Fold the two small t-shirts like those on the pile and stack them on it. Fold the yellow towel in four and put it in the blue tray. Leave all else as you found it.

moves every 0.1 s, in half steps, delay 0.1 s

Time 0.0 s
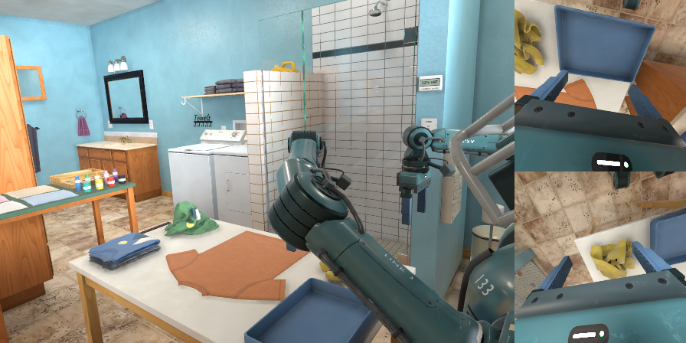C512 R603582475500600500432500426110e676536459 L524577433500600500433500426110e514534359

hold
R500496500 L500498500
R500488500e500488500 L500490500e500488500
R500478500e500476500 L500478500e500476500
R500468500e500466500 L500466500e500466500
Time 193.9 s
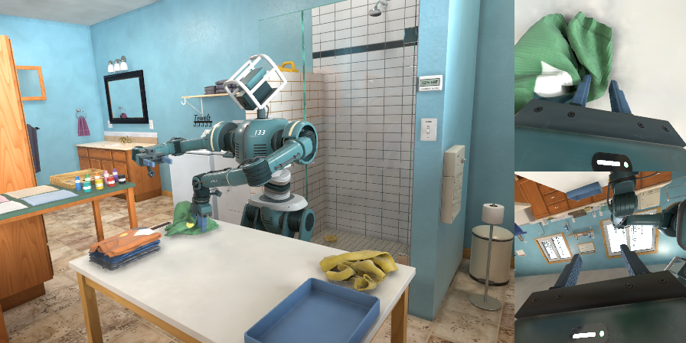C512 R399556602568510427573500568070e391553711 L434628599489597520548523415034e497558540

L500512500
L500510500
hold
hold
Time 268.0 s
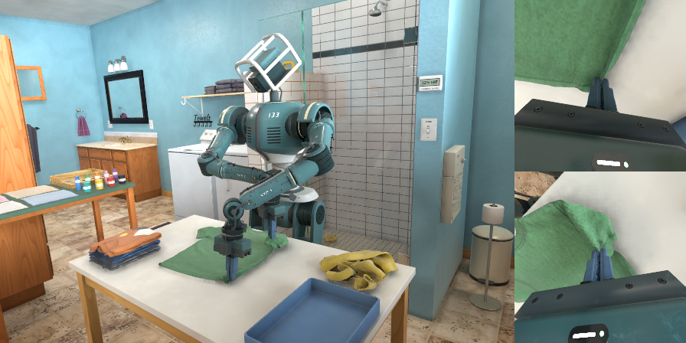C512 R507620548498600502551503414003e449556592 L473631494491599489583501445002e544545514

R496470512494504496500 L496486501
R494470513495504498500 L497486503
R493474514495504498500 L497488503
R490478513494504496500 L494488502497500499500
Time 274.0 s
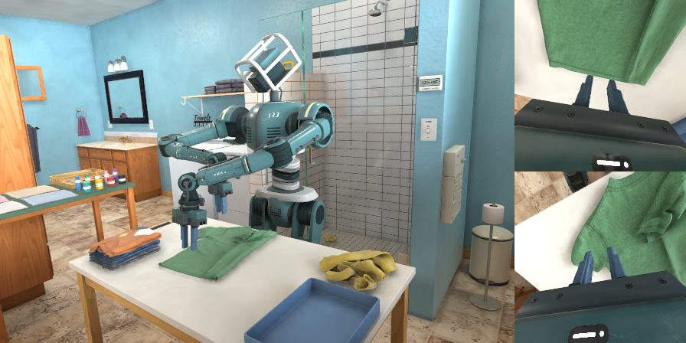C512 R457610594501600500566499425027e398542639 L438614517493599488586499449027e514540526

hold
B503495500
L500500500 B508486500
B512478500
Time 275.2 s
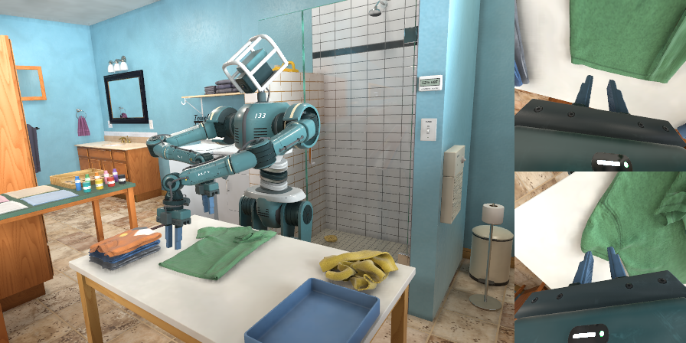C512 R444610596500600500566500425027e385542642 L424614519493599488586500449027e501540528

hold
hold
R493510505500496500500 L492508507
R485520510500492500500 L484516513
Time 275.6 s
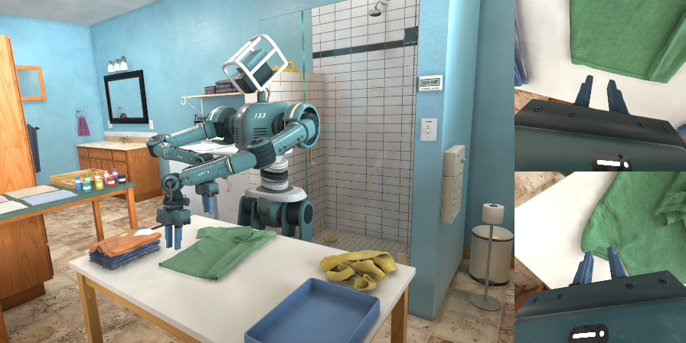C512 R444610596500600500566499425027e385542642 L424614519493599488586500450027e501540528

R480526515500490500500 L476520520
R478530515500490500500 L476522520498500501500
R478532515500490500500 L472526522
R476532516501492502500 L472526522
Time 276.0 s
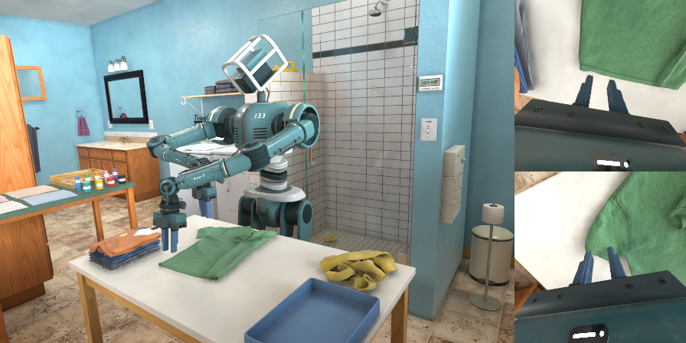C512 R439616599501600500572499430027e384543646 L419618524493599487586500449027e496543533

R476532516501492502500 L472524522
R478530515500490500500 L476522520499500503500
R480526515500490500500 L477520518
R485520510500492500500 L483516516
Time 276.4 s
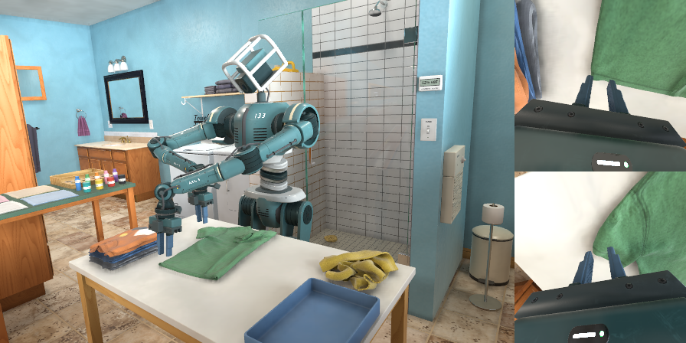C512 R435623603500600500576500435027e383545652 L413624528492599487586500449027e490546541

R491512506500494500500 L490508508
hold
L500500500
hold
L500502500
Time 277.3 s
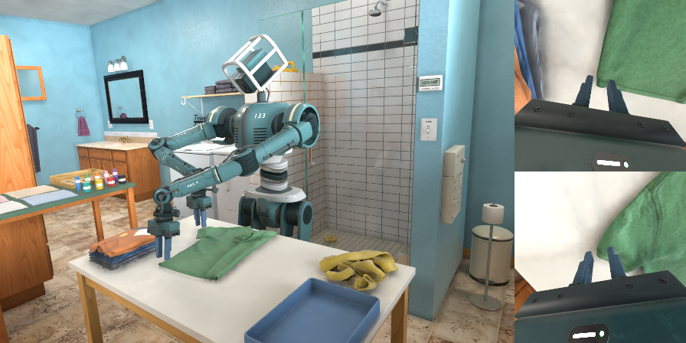C512 R433627604500600500579500438027e383546654 L412627530492599487586500450027e487549546

R500524500e502506495 L497522503
R500520500 L499518503
R499512498
L500504500
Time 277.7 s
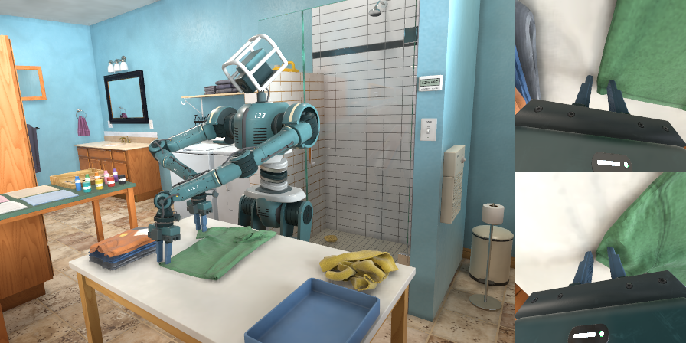C512 R433632603500600500578500438027e384548653 L411631531492599487586500450027e485551549

R500502500
hold
hold
R502502499
R501502497500500500496 L502502499500500500496
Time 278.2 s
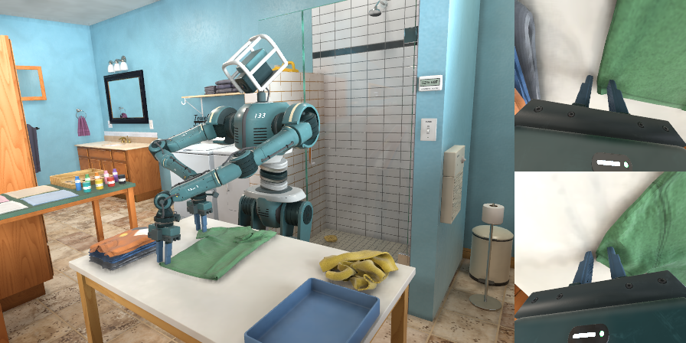C512 R433632603500600500579500438027e384548653 L411632531492599487586500450027e485551550

R503502497 L504502499
R503502497500500500495 L504502499500500500493
L504502499
R502502499500500500497 L503502497500500500497
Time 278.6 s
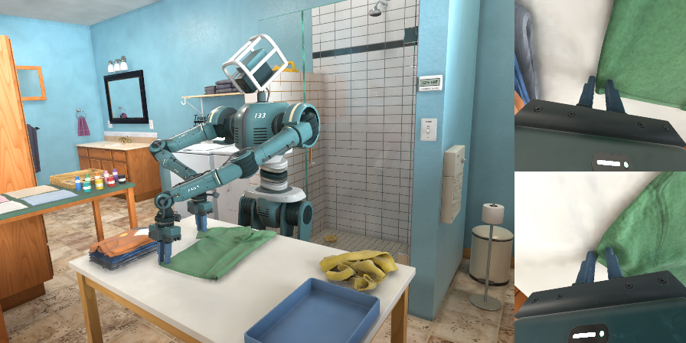C512 R434632603500600500579500438020e384548652 L412631531492599487586500449020e486551549

L503502497
R503502497500500500497 L503502497500500500497
R505502496 L507502495
R505502496 L509502494
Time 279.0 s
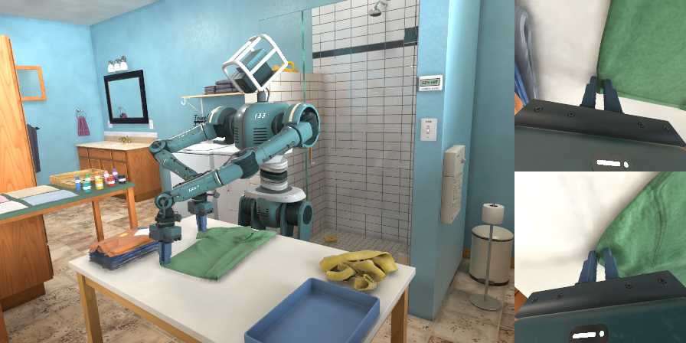C512 R434632602500600499579499438014e385549652 L412631530492599487586500449014e487551548

R503502497
hold
hold
R502502499500502500493 L502502499500500500493
R502502499500500500493 L502502499500500500493
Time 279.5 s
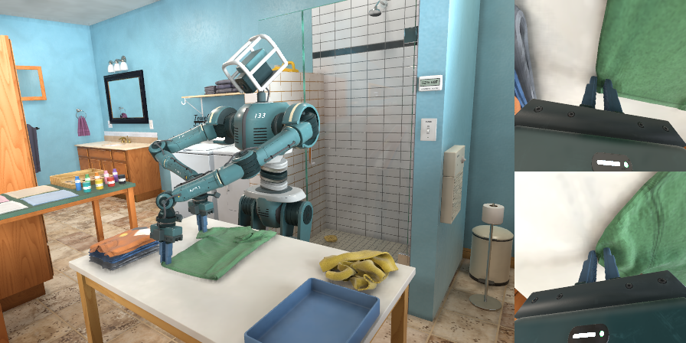C512 R435632602500600500579499438014e385549651 L413631530492599487586500449014e488551546

R500502500502500499494 L499502498500500500494
hold
hold
R498502501501500502500 L500502500500500500495
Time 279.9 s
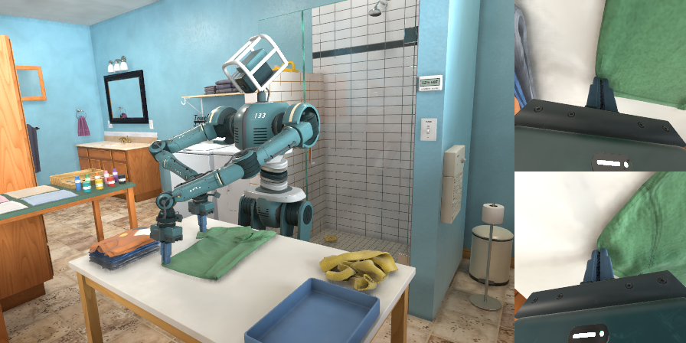C512 R435632602501600500578499438003e385549650 L413631529492599486586500449003e488551546

hold
hold
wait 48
R502492499500500500500 L502496499
R504478499 L502492499
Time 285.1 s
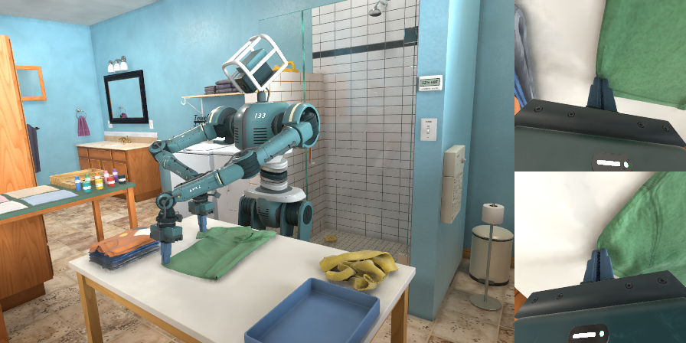C512 R435632602500600500578500438003e385549650 L413631529492599486586500449002e488551546

R506468498500498500495 L504486499
R506466498 L504484499
R505468496500498500500 L503484497
R503474497 L502488499
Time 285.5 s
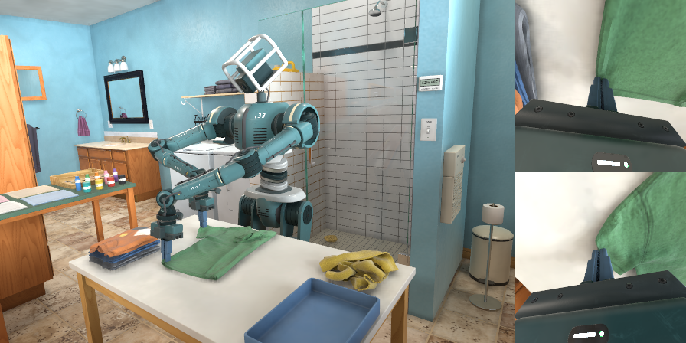C512 R436626601500600500579500439002e384547650 L414629529492599486586500449002e489550543

R502486499 L500492500
hold
hold
hold
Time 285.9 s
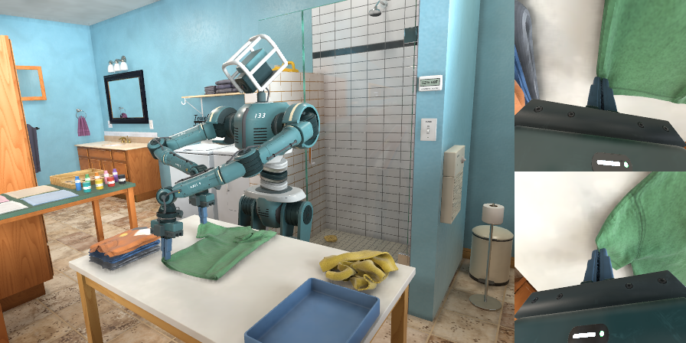C512 R437623601500600500579500439002e384545650 L414627529492599486586500449002e490549542

R502498499
R509488494501498502500 L504494499501500502500e504492488
R517476489501496502500 L507488497e513486480
R523468487503496503500 L512484493503500503500e517486474
R524464486503496503500 L512484493503502503500
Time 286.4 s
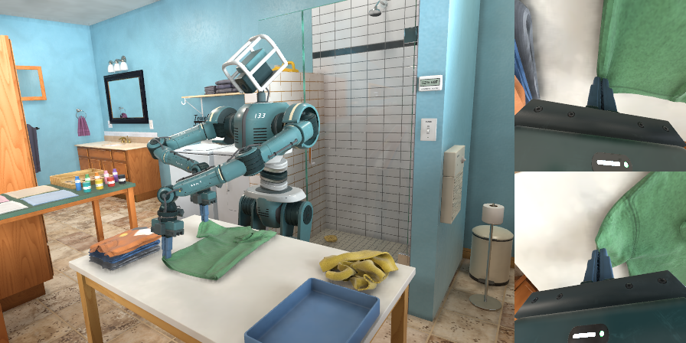C512 R439619599499600501580501440002e384545647 L415625529491599487586501449002e491548540

R526464485503496503500e506484457 L512482493
R528466484 L512484493501500504500
R530470484501496504500 L514486492
R531474481501496504500 L513488490503500503500
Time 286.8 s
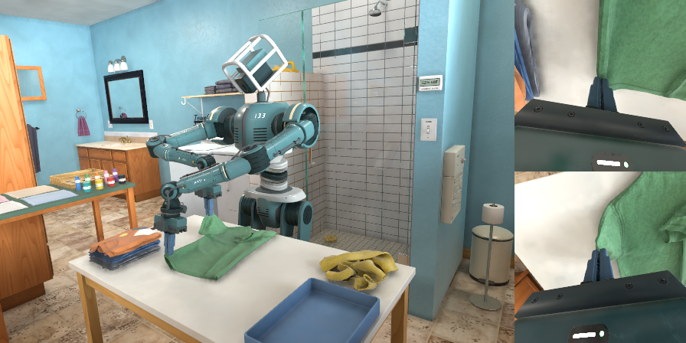C512 R445612596497600502581504442002e386542638 L418622527488599488586504449002e496545534

R533482480503496503500 L514492492503502503500
R533486480504496505500 L516496491504502505500
R537488479505496507500 L518498491503502507500
R538490476502496506500 L519498488503500507500
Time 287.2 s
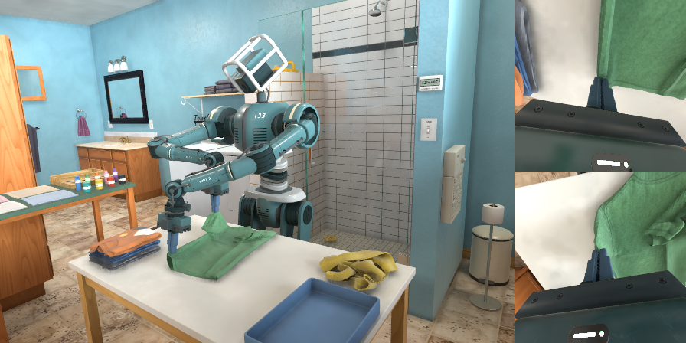C512 R452608592493600505583508445002e390542628 L421620525485598491585508448002e501544530

R540492475502494506500 L519498488504500505500
R538492476504494505500 L518498491504502505500
R540494477504494505500 L518498491504502505500
R539498478503496507500 L519500488505502507500
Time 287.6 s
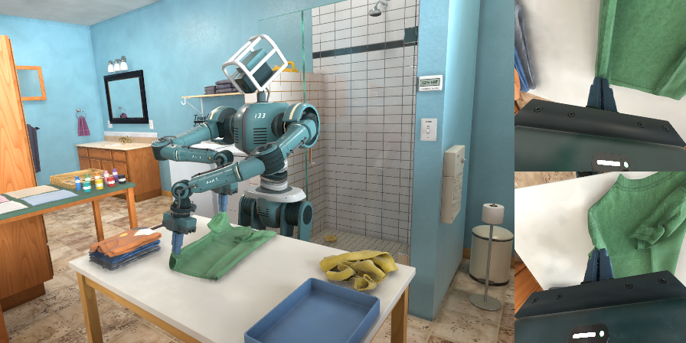C512 R460606587489599507585513448002e398542616 L425620523481598493584513448002e507545525

R539504478502496506500e545496452 L517502489
R539508478504496505500e543498457 L518504491502500506500
R540514475504494505500e547512462 L516506491502500506500
R540522477502494506500e549516465 L517510489504500505500
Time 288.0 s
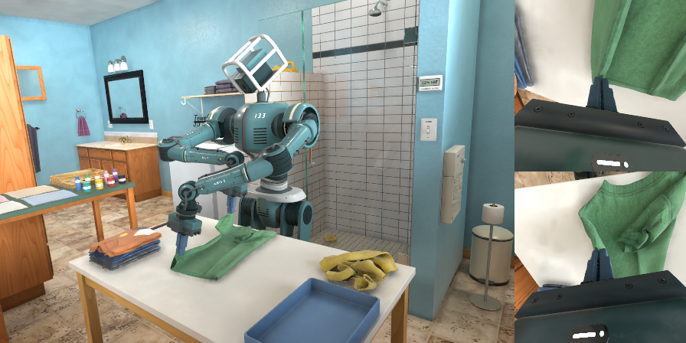C512 R469607582484598509586518452002e407542606 L429620520477597496583518448002e513545522

R539526478501496504500 L517512489504502505500
R537530479501496504500 L516512491502502506500
R535530480502496506500 L514512492502500506500
R533530480502494506500 L512512493502500506500
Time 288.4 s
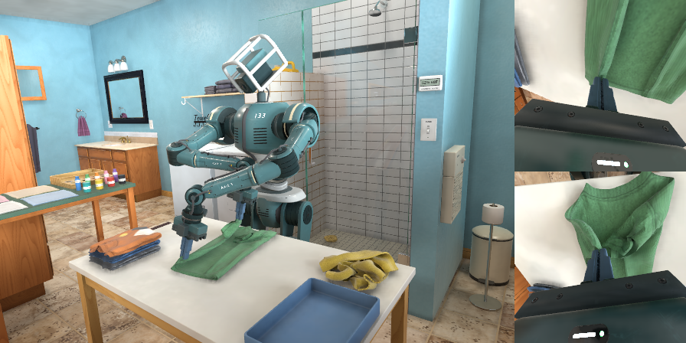C512 R477613577480598510586522455002e417546599 L432623518473596498582522447002e519547520

R529530482501494504500 L512512493504502505500
R526532483501496504500 L510512494503502503500
R523530487501496504500 L509512494501500504500
R520526490501494504500 L507510495501500504500
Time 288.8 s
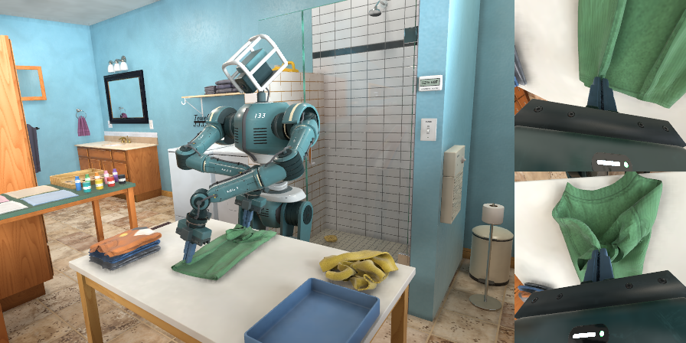C512 R483619573477597511587526458002e427549595 L435625517470595500581526448002e522548519

R510516494 L504506499
R504506499
hold
hold
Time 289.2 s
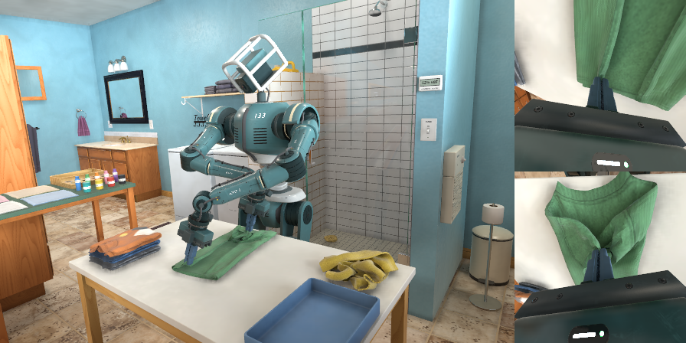C512 R485622572475596511588527460002e431551594 L435626516469595501581527448002e524549519

hold
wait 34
R506506498503500501500 L506504498
R511514496 L509510496
R515518494500500500500 L513512495
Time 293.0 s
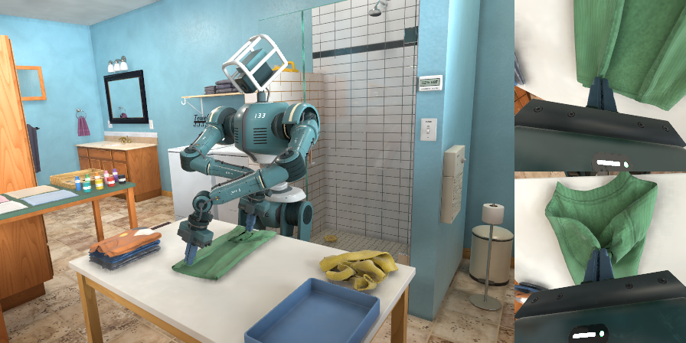C512 R485623572475596511588528460002e432552594 L436626516469595501581527448002e524549519

R517518493 L515512494
R517516493 L515512494e509498496
R513514495500500500510 L513510495500500500510
R509508496500500500507 L507504497501500502507
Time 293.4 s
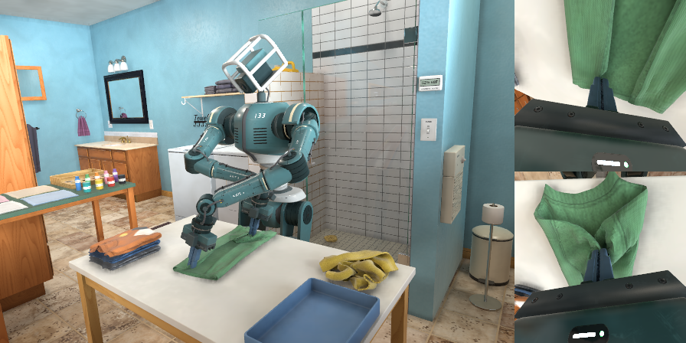C512 R489626571475596511587528460002e436554593 L439629515469595501581527448002e526550519

R506502498500500500512 L506500498500500500512
R506498498 L505496496500500500500
R506496498500500500514 L505496496500500500516
R506496498 L504498499
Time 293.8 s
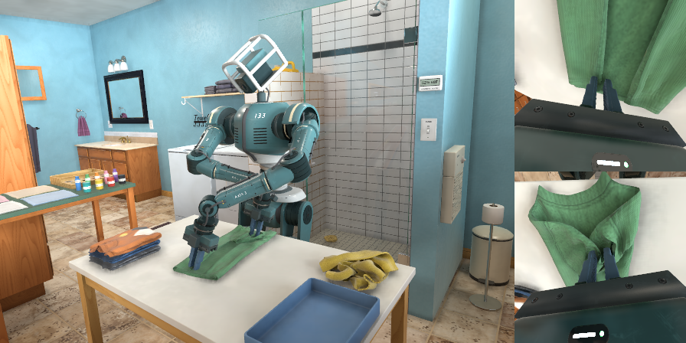C512 R490627570475596511587528460015e438554593 L440629514469595501581527448016e528550518

L502498499
hold
R500498500499500498500 L502498499
R504496499498498494500 L506498498499502496500
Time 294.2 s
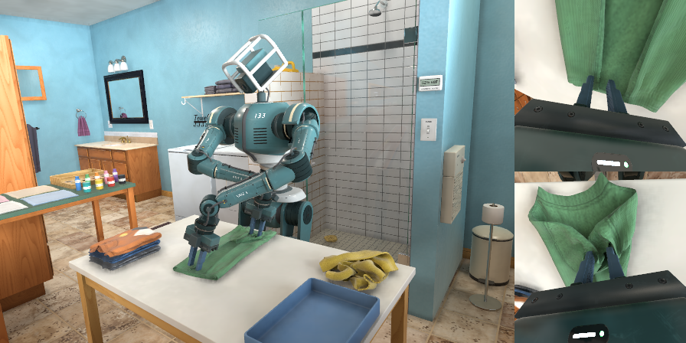C512 R491627570475596512587528460024e438554593 L441629514469595501581527448024e528550518

R507492497496498491500 L509496494495502493500
R511486496496498489500 L512492491495502493500
R510482494494498490500 L515490490495502493500
R510478494494496490500 L518490491494500491500
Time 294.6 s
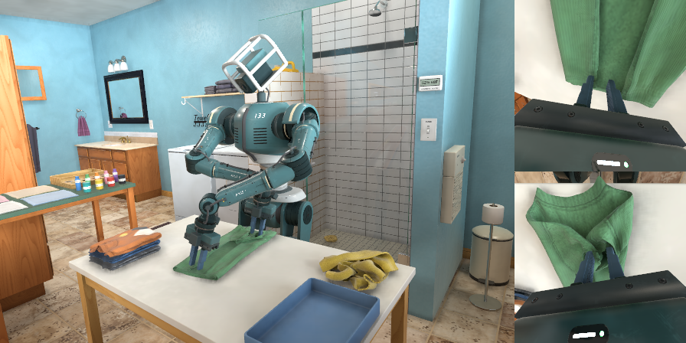C512 R492625569480598509589522461024e436554593 L442628513472596499581523446024e528548518

R507476495496494489500e480482499 L516486491494502491500
R490474497498484490500e471480503 L515482494494512491500
R473470498499474492503e460478507 L514478497496522489500
R454466497499470492500e443472514 L510472498496526489500
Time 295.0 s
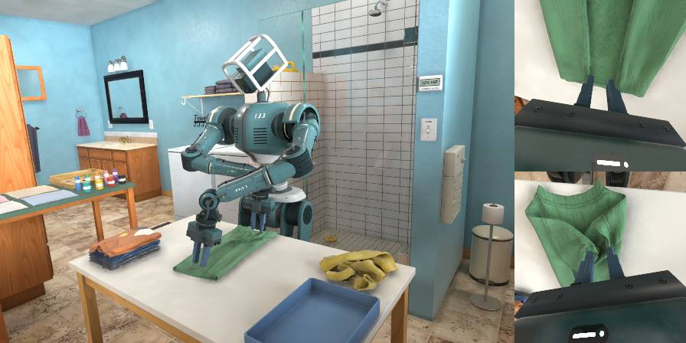C512 R493620568488599505593513466024e431551594 L446625511478597496580516442024e529545517

R433462495499468492500 L509466501494528490503
R418458494500468494500 L512464502493528488500
R411456493500468494500 L512462502493528488500
R411458493500468494500 L510464503494528490500
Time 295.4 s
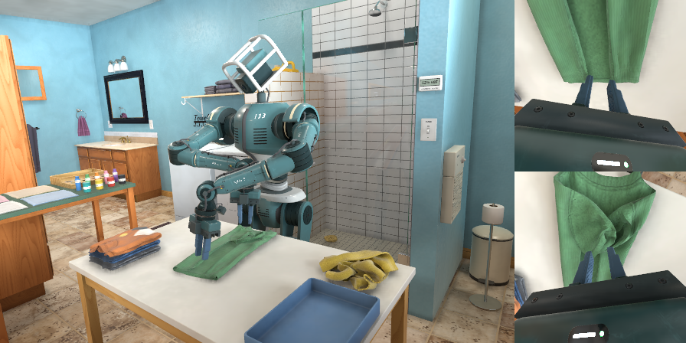C512 R480612567493600502599507489027e417544598 L448618511485599495567507426027e529541515

R413460494500468494500 L512466502494528490500
R424466494500468494500 L509468501494526490500e497472497
R438472495500470494500 L507474501494524490500e493474499
R467484498500482496500 L503486501497516493500
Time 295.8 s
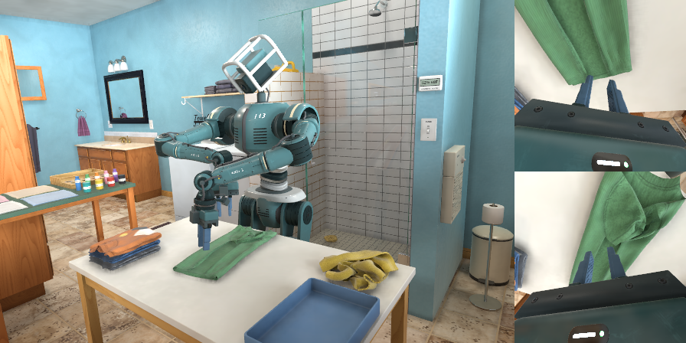C512 R462603566498600500599502512027e402537609 L451611511491599493551498414027e528536515

R489496500 L500496500499506498500
hold
hold
R500500500
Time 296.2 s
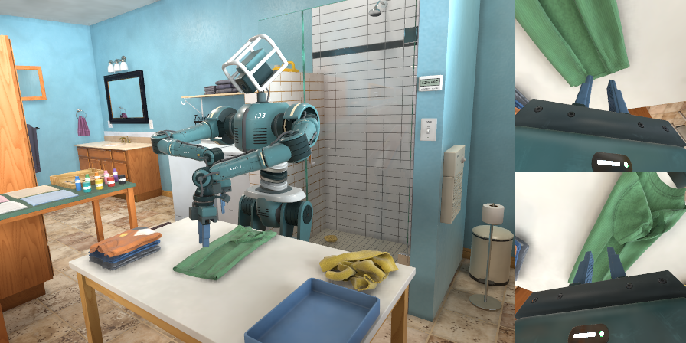C512 R457601565500600500598500520027e399535612 L451609511493599492545496411027e527534515

B500504500
B500512500
B501520500
B501526500
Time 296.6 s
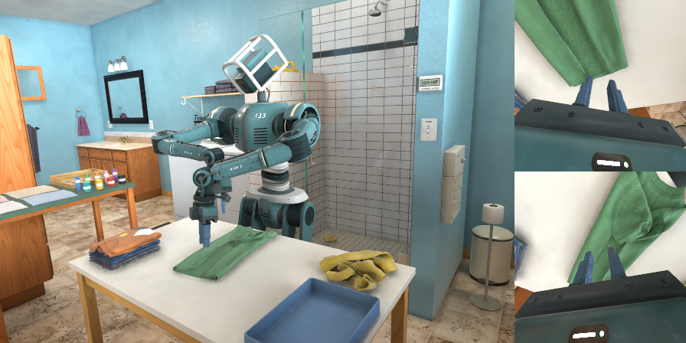C512 R458601565500600500598500520027e401535611 L452609510493599492545496411027e529534513

B501530500
B501532500
B501531500
B501528500
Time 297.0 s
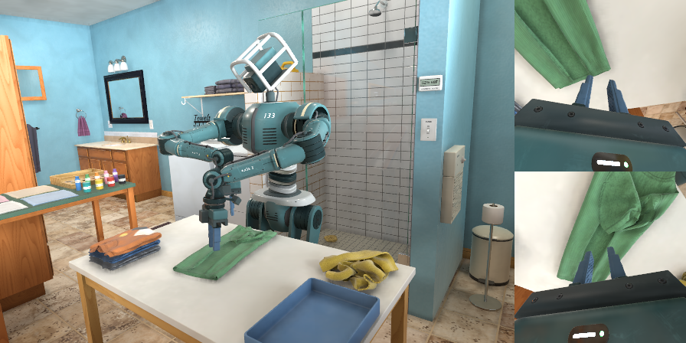C512 R468601556500600500598500520027e410535603 L462609502493599492545496411027e538534505

B500522500
R498500501 B500515500
hold
hold
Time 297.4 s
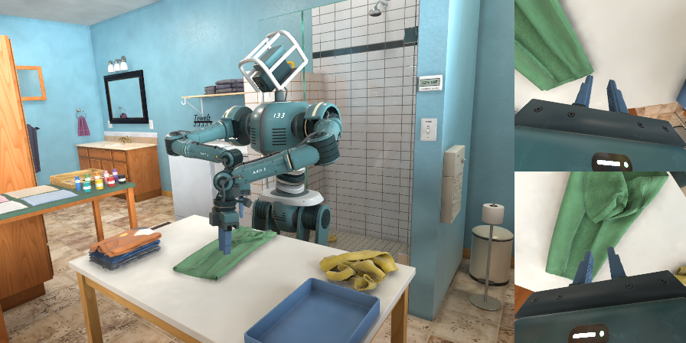C512 R476601550500600500598500520027e417535596 L469609495493599492545496411027e546534499

hold
hold
L502500499
hold
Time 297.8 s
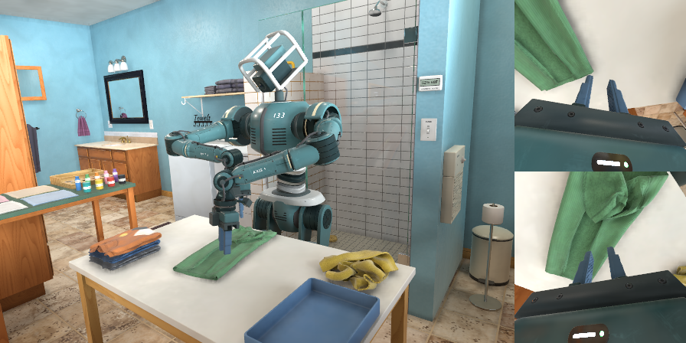C512 R475601550500600500598500520027e417535596 L469609496493599492545496411027e546534499

hold
hold
R480504489500488500500 L496504501501514497500
R458510476500476500500 L492508501500528496500
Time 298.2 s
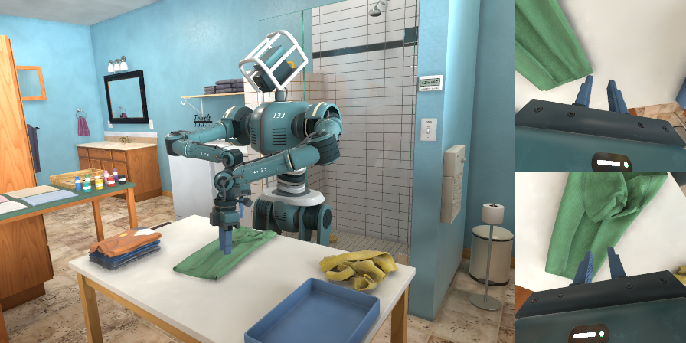C512 R475601549500600500598500521027e418535596 L469609495493599492544496410027e546534499

R442512467500472500500 L486510503500536496500
R436514463500472500500 L486510503500536496500
R432514460500472500500 L486512503500534496500
R429516457498472501500 L486512503500534496500
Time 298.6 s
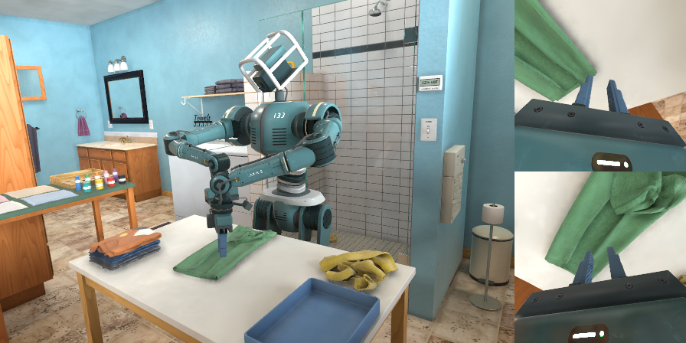C512 R463604542500600500591500540027e415536598 L467611496495600494519495402027e543535500

R431518457498472501500 L485514506500536496500
R433518458500472500500 L486514503500534496500
R441520459500472500500e507498491 L487516505501530497500
R448522461498472501500e510500487 L487516505501526497500
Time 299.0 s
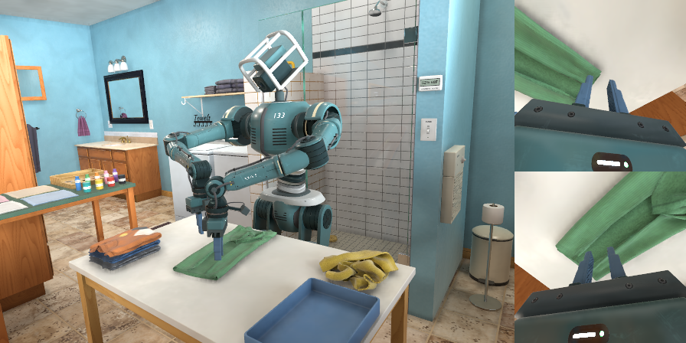C512 R448608533501600501581499558027e415537599 L464614497497600496494495400027e538537502

R456524460498474501500 L485520506501526497500
R462528464500476500500 L487522505501526497500
R464534465500478500500 L488524507504524499500
R466536464498480501500 L488522507502524499500e478508511
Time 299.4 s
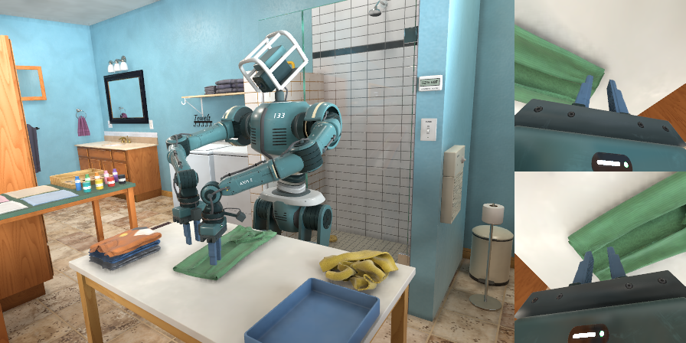C512 R438613525501600501569499572027e419539595 L461618498498600498474497403027e534540504

R470538467498480501500 L487520505501524497500
R470538469499478503500 L489520504501526497500
R474534474499478503500 L491518506501526497500
R480526478498480501500 L493514503501524497500
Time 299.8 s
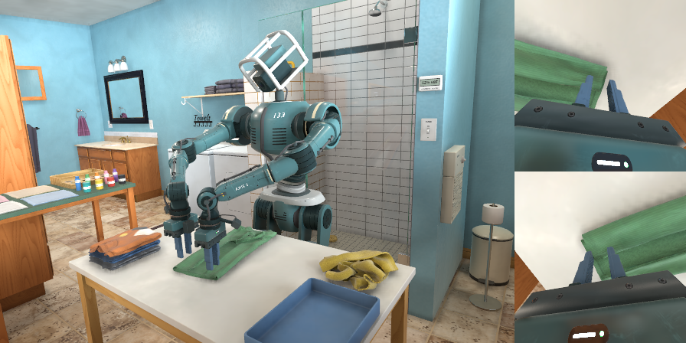C512 R432622518500600500557500582027e425543590 L458623500499600499457499410027e530542506

R488514487500488500500 L494508502502514499500
L498502501500504500500
R500500500 L500500500
hold
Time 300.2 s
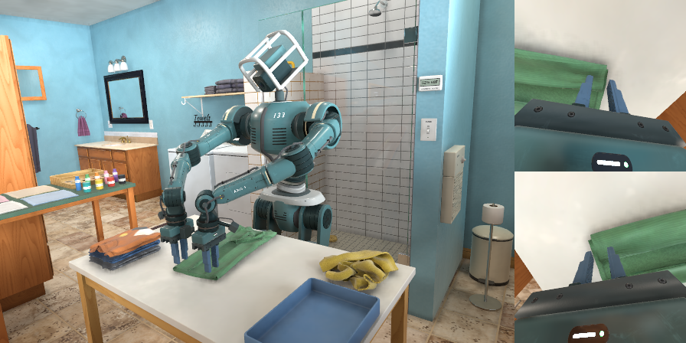C512 R430624516500600500551500586027e430546587 L458624500500600500449500414027e528543508

R498502501 L500502500
R497510497502500499500 L500508500502500499500
R497520493503500497503 L499518498504500499500
R497526493503500497500 L499524498503500497500
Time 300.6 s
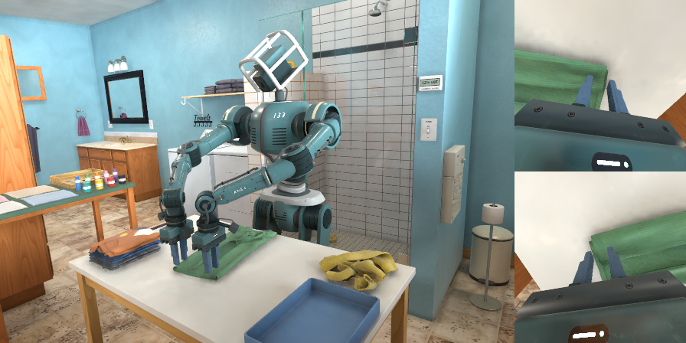C512 R429625515501600501551499586028e431546587 L458625500501600501449501414027e528544508

R494528491503500497500 L497526499503500497500
R494528490504500499500 L498524501503500497500
R497524493504500499500 L500520500504500499500
R500514500 L501510497
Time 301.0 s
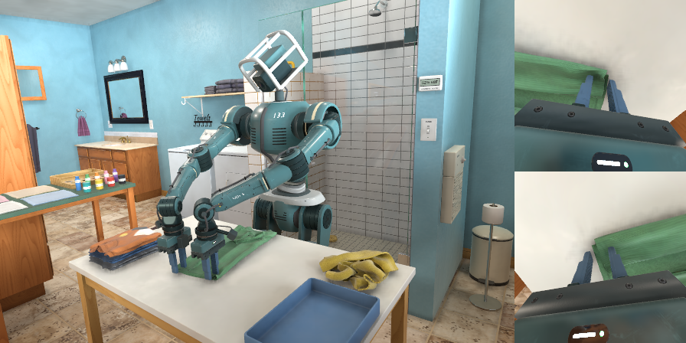C512 R428631513503600504550496586030e442550581 L457631500503600503449504414027e525547511

hold
hold
hold
hold
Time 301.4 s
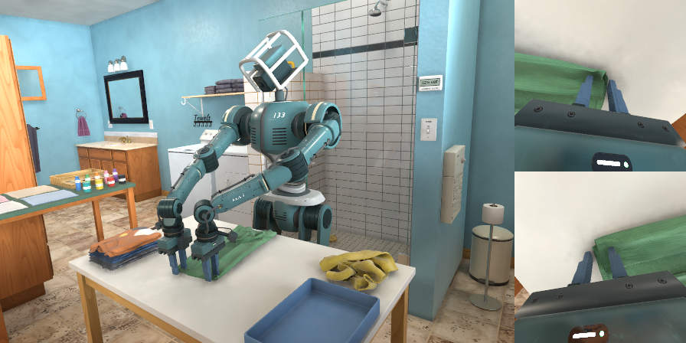C512 R429632513503600504550495586029e448551578 L457631500503600504449505414027e524548512

L500502500
R500504504500500500496 L501502502500500500497
L501502504500500500496
R500504504500502500495 L501502504500500500496
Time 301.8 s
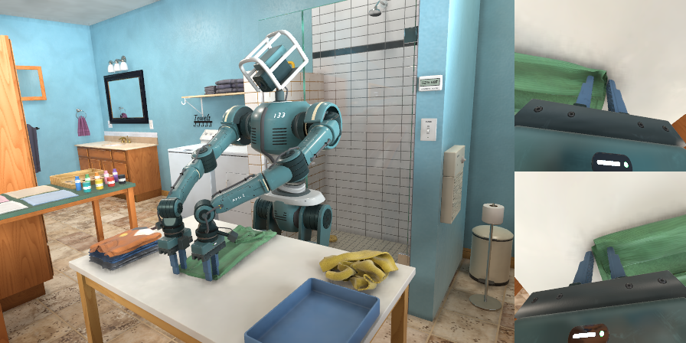C512 R429632514503600504550495586025e446551579 L458631500503600504449505414023e524548512

R501504504 L501502504
R500504504500500500496 L501502504500500500497
R500504506 L503502503
R500504506500500500496 L503502503502500499496
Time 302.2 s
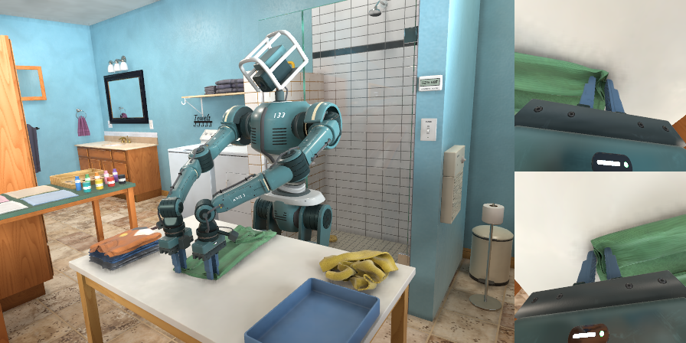C512 R429632515503600504550495586017e443551581 L458631501503600504449505414018e525548511

R501504508 L504502505
R501504508 L505504507
hold
hold
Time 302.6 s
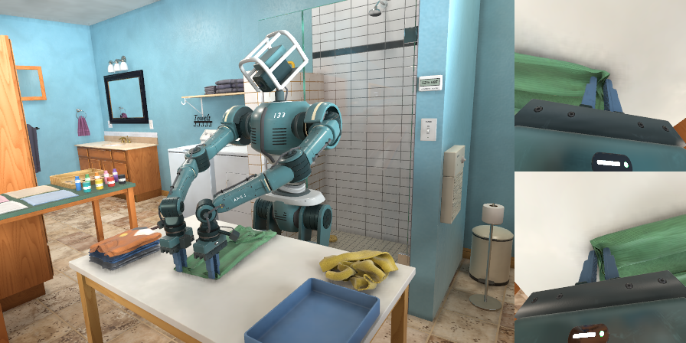C512 R430632516503600504550495587013e439551583 L459631502503600504449505414014e526548510

R499504503500502500500
R499504503500502500493 L500502500500500500493
R499504503500502500493 L501502502500500500493
R499504503500500500493 L500502500499500498493
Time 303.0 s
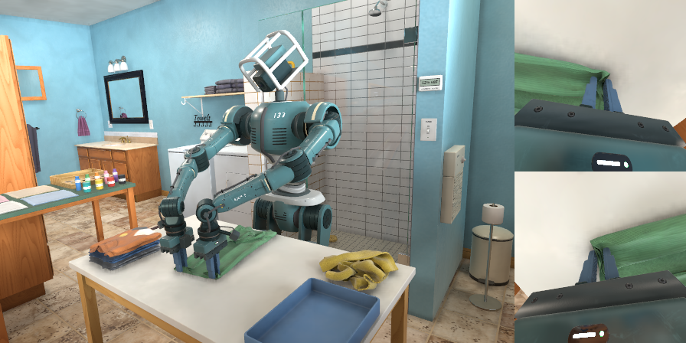C512 R430632516503600504550495586010e438551583 L459631502503600504449505414009e526548510

L499504498
L499504498500500500500
hold
hold
